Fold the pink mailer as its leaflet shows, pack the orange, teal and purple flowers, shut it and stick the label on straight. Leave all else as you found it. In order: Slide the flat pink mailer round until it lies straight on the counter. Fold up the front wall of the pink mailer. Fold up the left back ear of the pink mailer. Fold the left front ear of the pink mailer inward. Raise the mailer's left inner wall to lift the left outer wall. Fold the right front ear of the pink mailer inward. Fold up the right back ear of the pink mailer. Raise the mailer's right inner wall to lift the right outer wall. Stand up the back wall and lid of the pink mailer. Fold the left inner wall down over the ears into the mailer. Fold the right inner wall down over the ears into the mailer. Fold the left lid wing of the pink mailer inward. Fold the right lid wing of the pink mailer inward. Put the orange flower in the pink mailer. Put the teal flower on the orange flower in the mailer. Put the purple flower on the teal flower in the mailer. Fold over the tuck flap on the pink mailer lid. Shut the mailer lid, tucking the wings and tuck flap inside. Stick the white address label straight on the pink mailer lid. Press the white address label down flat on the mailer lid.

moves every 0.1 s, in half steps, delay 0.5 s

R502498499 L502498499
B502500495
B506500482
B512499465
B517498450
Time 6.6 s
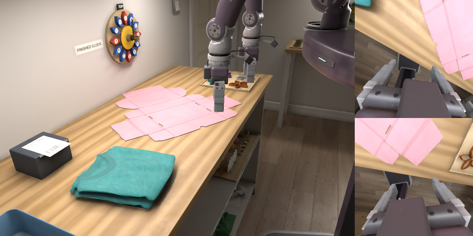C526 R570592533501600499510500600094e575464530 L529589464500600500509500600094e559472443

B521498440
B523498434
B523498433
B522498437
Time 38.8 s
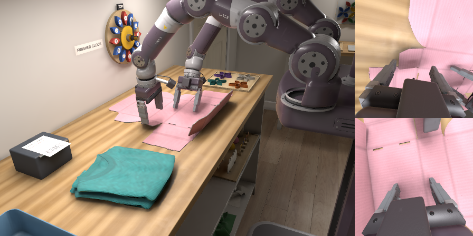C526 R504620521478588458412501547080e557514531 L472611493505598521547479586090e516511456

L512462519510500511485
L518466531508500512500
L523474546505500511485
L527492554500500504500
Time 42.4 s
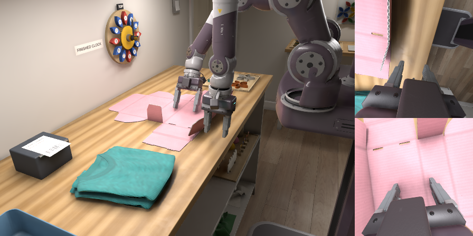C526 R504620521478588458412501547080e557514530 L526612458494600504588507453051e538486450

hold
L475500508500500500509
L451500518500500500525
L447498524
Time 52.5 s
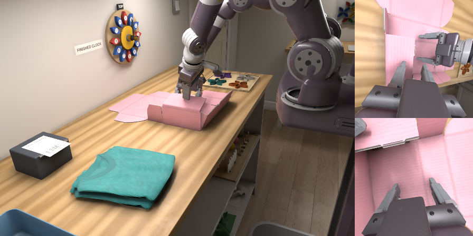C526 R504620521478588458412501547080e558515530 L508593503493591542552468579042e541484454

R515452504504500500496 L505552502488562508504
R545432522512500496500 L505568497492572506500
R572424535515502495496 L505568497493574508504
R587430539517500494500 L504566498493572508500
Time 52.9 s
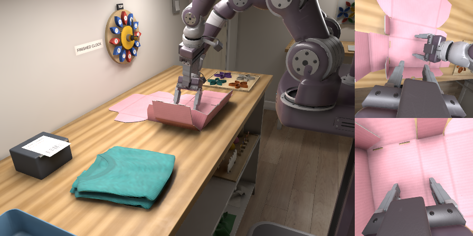C526 R504620521479588458412501547080e558514530 L509577506494596528550479584053e548476453

R598444534516500492495 L504568498493572508503
R605458530518500491500 L501568497495572507500
R612472522518500491496 L501568497495572507504
R618488512518500491500 L501562497493574508500
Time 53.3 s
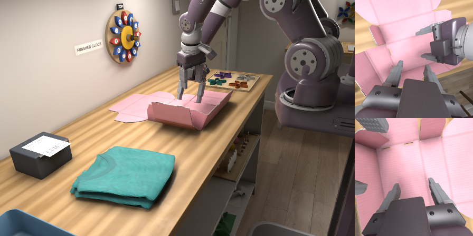C526 R510609524479591463412499547072e563505529 L509588507500598519584490554061e545482459

R621502504518500491496 L501554497493568508503
R621506499518500491500 L502546499494556505500
R612518500518500491496 L502536499497536504504
R599542501520500490500 L501530497499516503500
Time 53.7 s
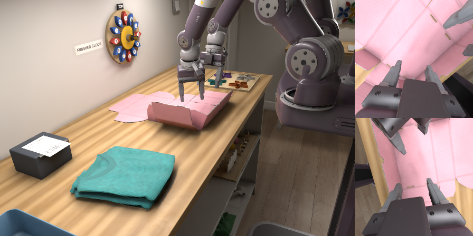C526 R531597531483595475412496548063e577488527 L510603507503599513600496502068e539491466

R572562504518500491495 L499524498
R535576507519500493500 L499522498
R512566505515500495500 L500518500500500500500
R504536503509500495500 L501518497
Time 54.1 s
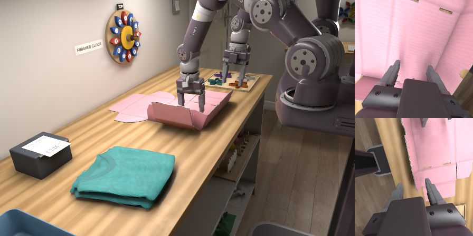C526 R556598532487598488412495547055e591480523 L510614507504600506590499457075e535500472

L503518496
hold
L504518498
hold
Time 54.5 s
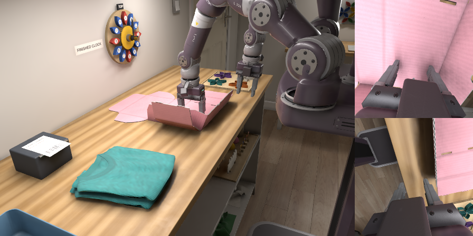C526 R568611534493600501412493547050e590485524 L510620507503600506589500454075e534505474

hold
hold
hold
R496500500
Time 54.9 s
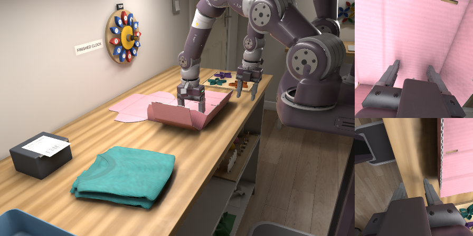C526 R568614534494600503412493547050e584488526 L509620507502600506589501454074e534506474

hold
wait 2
R478496514500500500510
R456494529500500500526
R448494531
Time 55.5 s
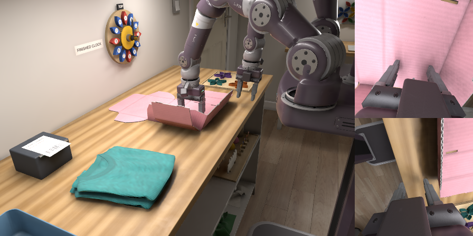C526 R568614534494600503412493547050e583488526 L509620507502600505589501454074e534506475

R449500523500500500510
R452502506
R452500493
R452498475
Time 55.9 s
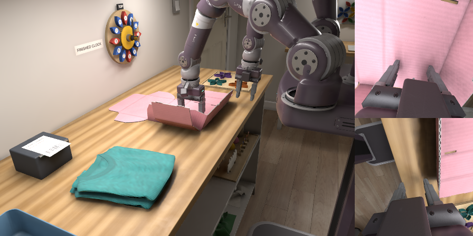C526 R566614535494600503412493547051e582488527 L509620507502600506589501454074e534506475

R451496460501500497492
R456496448501500497500
R464500442502500499480
R472500445
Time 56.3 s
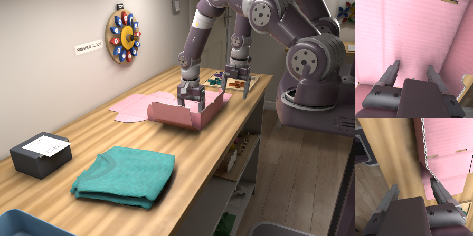C526 R556613539493600503412493546086e573487531 L509620507502600505589501454074e534506475

R481500449500500500474
R486500462
R488502477498500501490
R490502489498500501477
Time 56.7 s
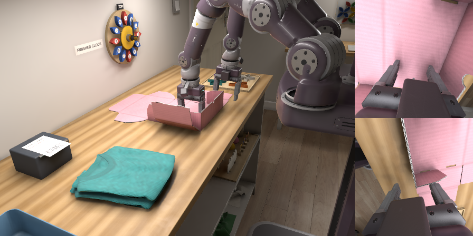C526 R546612532494600503412493546078e567488524 L509620507502600505589500454074e534506475

R490500498
hold
R496498500500498500509
R498490496
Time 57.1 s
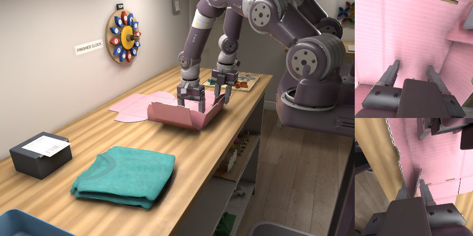C526 R541612522494600504412493546032e565488516 L509620507502600505589500454074e534506475

R504478496500500500506
R504454500
R502430504500500500510
R486432521497508499500
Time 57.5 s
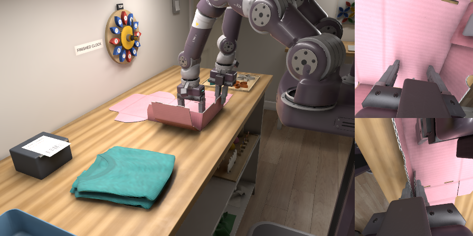C526 R540612521494600503412493547015e564488516 L509620507502600505589500454074e534506475

R465454542496518497510
R453478557496538497500
R449494564495556498510
R451504563492566497500
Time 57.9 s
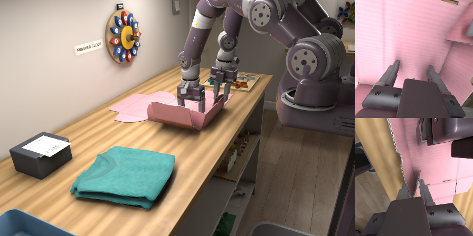C526 R540607521493600504412493547030e568484515 L509620507502600505589500454074e534506475

R449506564492568497510
R450512561495568498500
R451522558495566498510
R454534555495566498500
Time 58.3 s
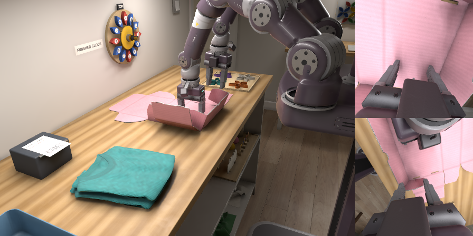C526 R534596528495600502420494560050e574480518 L509620507502600505589501454074e534506475

R455542549495566498510
R456548547494568501500
R459548543494568501504
R466548535495564498500
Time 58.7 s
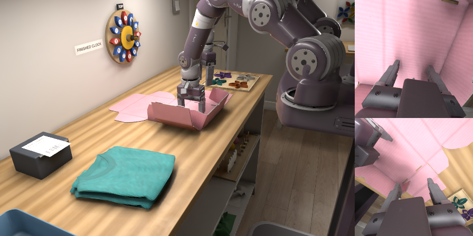C526 R523598542497600498458500591070e568488527 L509620507502600505589501454074e534506475

R477546525496554500500
R487542513498536501500
R495536503
R497528499
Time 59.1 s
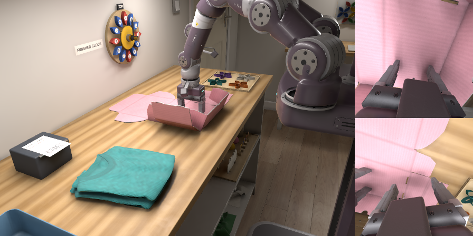C526 R513606553498600495508506600090e561501535 L509620507502600505589501454074e534506475

R500522500
R500512500
hold
hold
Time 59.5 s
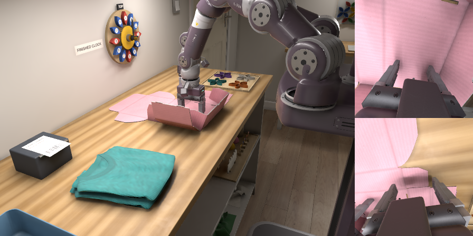C526 R508616559496600492546509589094e556513540 L509620507502600505589500454074e534506475

R498500496498500501500
R499498494
R498498492
R495500491
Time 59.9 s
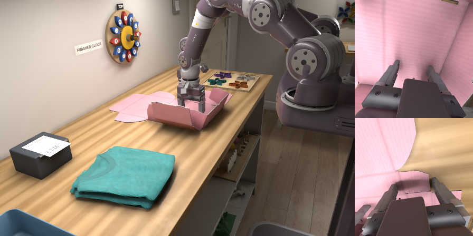C526 R508621559496600493546508588094e555516540 L509620507502600505589500454074e534506475

R493500490
R495500489
R495500489 L504518500
hold
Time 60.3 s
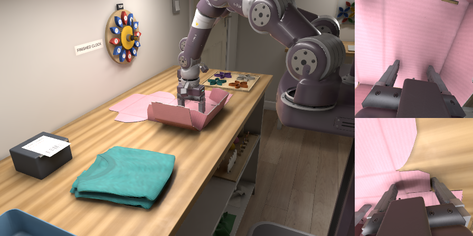C526 R508621558496600492546509588094e555516540 L509620507502600505589500454074e534506475

R495498489
R495496491
R497494490
R497490490
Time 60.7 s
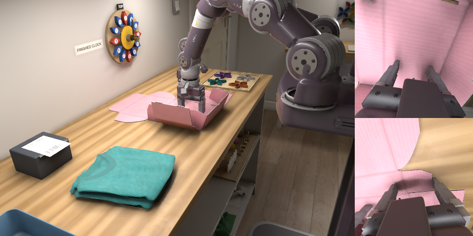C526 R507621557496600493546508588094e555516539 L509620507502600505589500454074e534506475

R497488490
R496486488
R495482487 L506518499
R495478485
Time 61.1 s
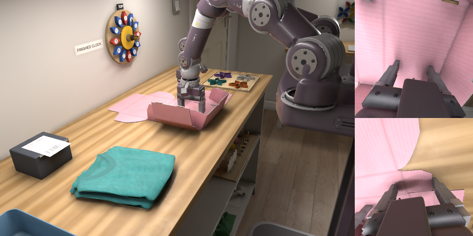C526 R507620557496600493546508588094e555515539 L509620507502600505589500454075e534506475

R494476483
R492476479
R490476476
R489476474
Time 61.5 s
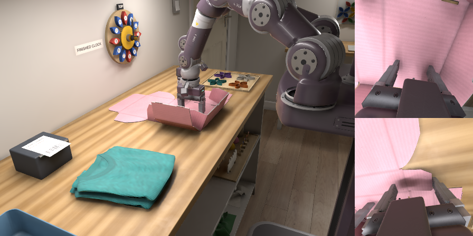C526 R507618557496600493546508588094e555514538 L509620507502600505589500454075e534506475

R492488479
hold
hold
hold
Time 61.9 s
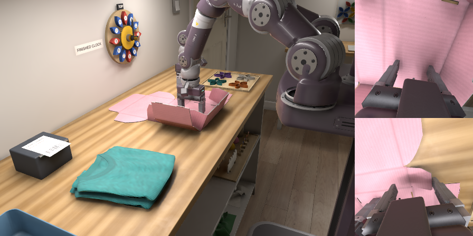C526 R506612555496600494546507588094e556510537 L509620507502600505589501454075e534506475

R514506524494500510500
R525514546488500520496
R523530542478500522500
R513542521472498521500
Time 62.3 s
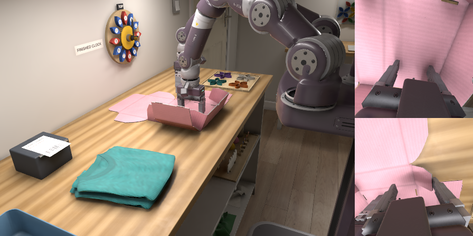C526 R504610552496600493546508588094e556508535 L509620507502600505589501454075e534506475

R498530496480498514500
R491508478489498510495
R491484478494498510500
R495468485497500513485
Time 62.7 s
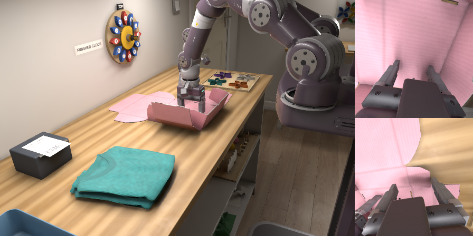C526 R508612558487598486545518587090e559507540 L509620507502600505589501454075e534506475

R495462487501500515500
R492464479505500513485
R484464468506500512500
R477474454505500511485
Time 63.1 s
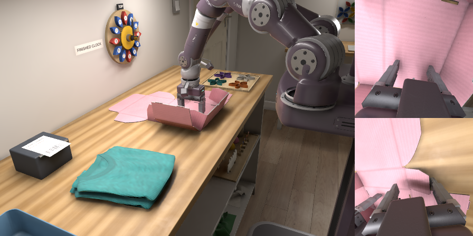C526 R507617556477594473541534584085e560512546 L509620507502600505589501454075e534505475

R470492446504500503500
R469510444501500493490
R470534450502502481500
R475548459505502475500
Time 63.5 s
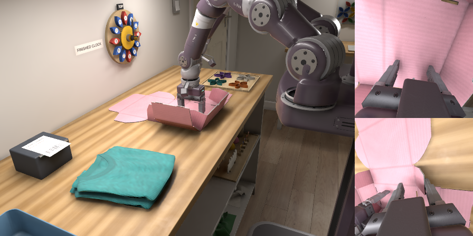C526 R505609553468591475538537585055e563505544 L509620507502600505589500454075e534506475

R483552471509502473500
R489546483508502476500
R496526493504502487500
R499500498501502497514
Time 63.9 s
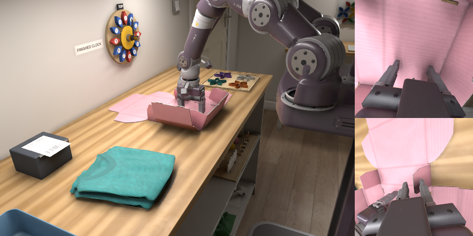C526 R499609542469592477538534586031e560502536 L509620507502600505589501454075e534506475

R498462492500500509500
R502424495499500516511
R526408520501500511500
R557420550504500498510
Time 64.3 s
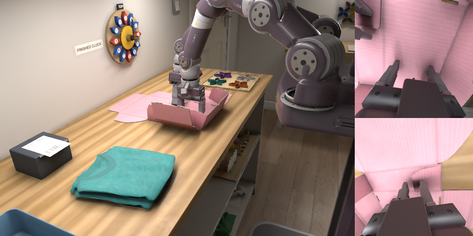C526 R496618536487598483545521587031e552514530 L509620507502600505589501454075e534505475

R582446564504500491500
R597472563504500489510
R606496563505500488500
R608514562505500488510
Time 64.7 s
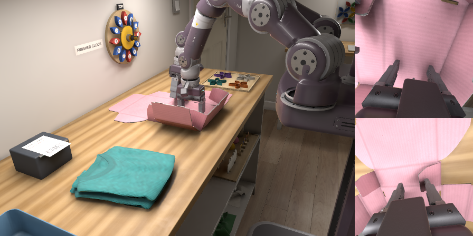C526 R496608536481597484544523587056e555507529 L509620507502600505589500454075e534505475

R605528561505502488500
R600536560505502488508
R579556550506500490500
R554574536504500491500
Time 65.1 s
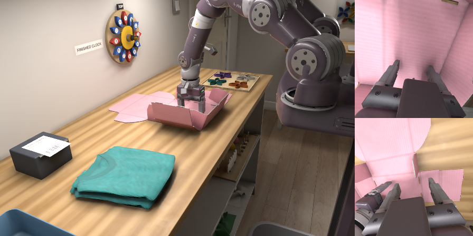C526 R514598548485598487544518588076e565494533 L509620507502600505589500454075e534506475

R530574519
R513562507
R504540503
R502524499
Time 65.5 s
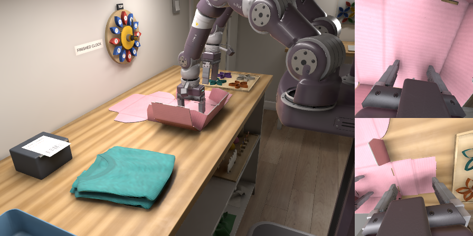C526 R535605561492599491546512588094e573491541 L509620507502600505589501454075e534506475

hold
hold
R500506500
hold
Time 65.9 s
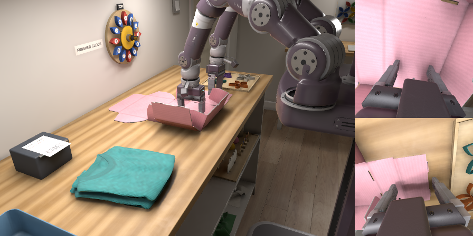C526 R541619565496600491546509588094e570500548 L509620507502600505589501454075e534506475

R499504498
R498502496
R495498494
R493498490
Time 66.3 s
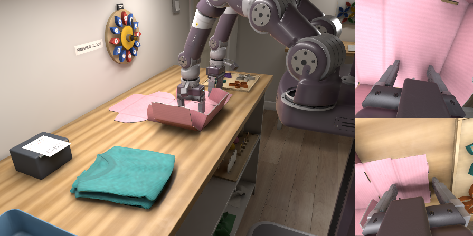C526 R541621565496600493547508588094e569502549 L509620507502600505589501454075e534506475

R492498488
R495500489
R495500489
R495500489
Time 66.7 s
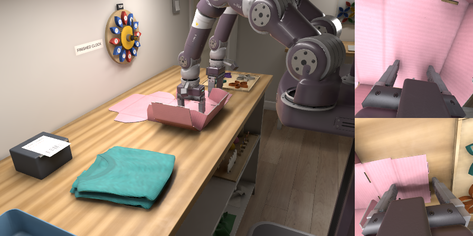C526 R540621565496600493547508588094e569502548 L509620507502600505589501454075e534506475

R495498489
hold
R495496489
R495494489
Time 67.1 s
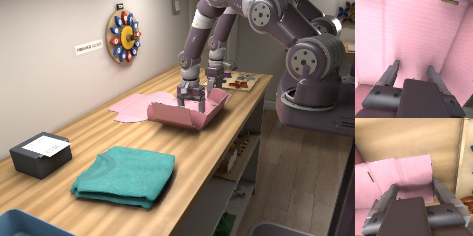C526 R539621563496600493547508588094e568502547 L509620507502600505589501454075e534506475

R495490489
R494488488
R494484488
R493480486
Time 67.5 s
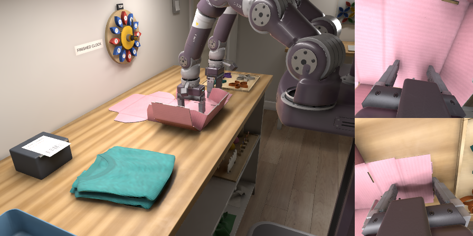C526 R539621563496600493547508588094e568502547 L509620507502600505589501454075e534506475

R492478484
R490476480
R489474479
R487474475
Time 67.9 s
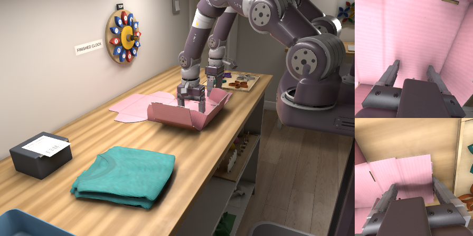C526 R539619563497600494547507588094e568500546 L509620507502600505589501454075e534506475

R486474471
R484478468
R484482468
R488492477
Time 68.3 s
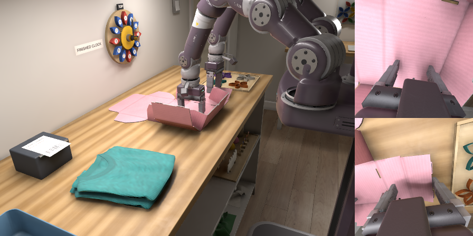C526 R538613562497600494547507588094e570497544 L509620507502600505589501454075e534506475

hold
hold
hold
R514514524490498512500
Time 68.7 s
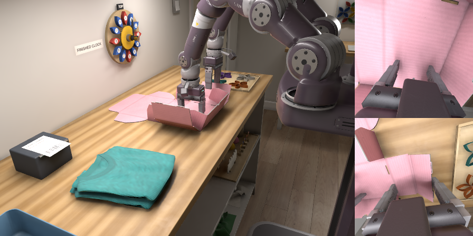C526 R536607557497600495547506588094e571492540 L509620507502600505589501454075e534506475

R531526552484498522496
R529544553476500523500
R517554529472498521500
R499538498478498518500
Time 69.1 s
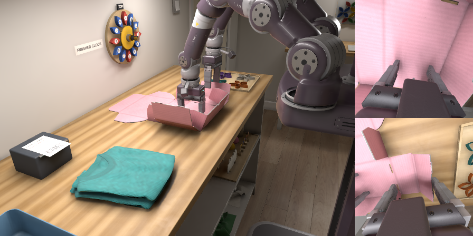C526 R535606556497600494547507588094e571491538 L509620507502600505589501454075e534506475

R488508477486498516495
R488468472494498514500 L506518499505500497500
R492440475498500514495 L506518499509500495500
R486428462499500516500 L506518499511500495500
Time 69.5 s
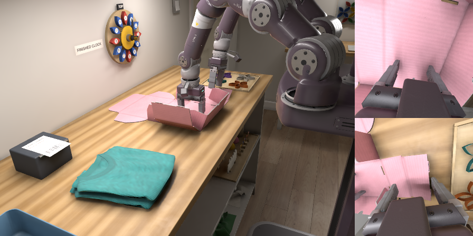C526 R540613564484597481544524586090e575495549 L509620507502600505589501454075e534506475

R477430446501498515490 L506518499509500495500
R468440433503498514500 L506520499509500495500
R461452423504500512489 L504520500509500495500
R458468416503500510500
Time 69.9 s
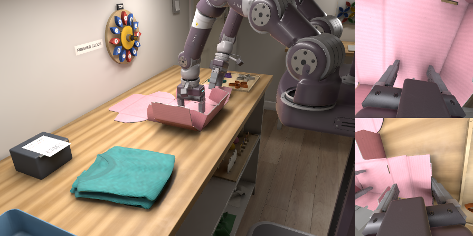C526 R538612561473592472539537584081e577499554 L509620507503600506589501454075e534505474

R454484413502498508490
R453496416504500503500
R458504425506502499495
R466506437505502497500
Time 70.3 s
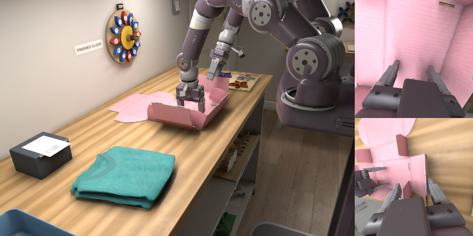C526 R533598549463589474535539585060e581487544 L509619507506599512589501454075e533505473

R475498454504502496497
R484466477502502495500
R491438500501496493508
R488444529510470493500
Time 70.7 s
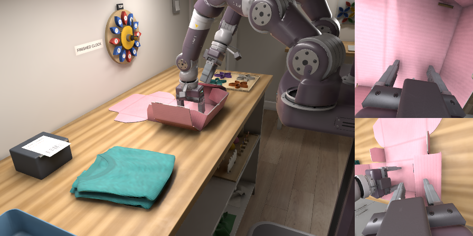C526 R523595531460589478534537587045e578483530 L509619507506599513589501454075e532505472

R479466556521442492515
R473480570528430493500
R472488573529428495509 L506518499
R472504564527428495500 L506502499
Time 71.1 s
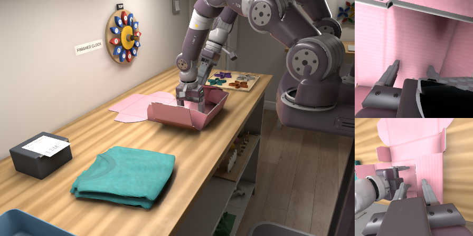C526 R519590523463591482536532588043e576481522 L509619507506599513589501454075e532505472

R471522557529428495509 L508486503501500497505
R473540545529428495500 L515482521
R479554533529428495509 L523488537500500500505
R483558524527428495500 L524498539499500503500
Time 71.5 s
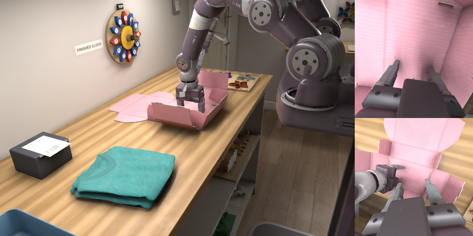C526 R514583534475595483497517599068e577480524 L509619507506599513589501454075e532505472

R484556522527430495508 L518500531
R483552520521444498500 L511508517
R485544514513464500500 L503516505500500500500
R493526508507482501500 L502520499
